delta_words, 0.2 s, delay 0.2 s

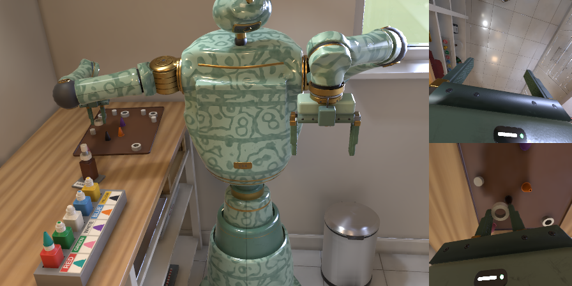R -508 777 1613, -1 100 0, 99 0 14, 34. L 201 506 850, 0 100 0, 99 0 -12, 110. Base. Camera 1746, -3 49 87, 100 6 0

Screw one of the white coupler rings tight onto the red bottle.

R left 11 up 34 near 93 tipnear 1 ccw 16 close 5 L right 0 tipaway 0 B500500500
